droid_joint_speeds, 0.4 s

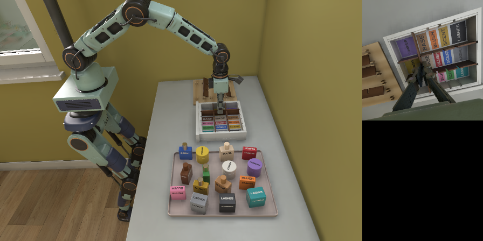R joints 14 54 16 78 -18 50 7, 623 -46 875, 0 0 -100, 0 -100 0, 3. Torso joints 397. Base. Camera 548 -939 1589, -10 75 -65, 99 4 -10

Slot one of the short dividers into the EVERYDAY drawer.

[-0.01, 0.03, -0.01, -0.01, 0.00, -0.02, 0.00, 1.00, 0.000, 0.000, 0.000, 0.000]
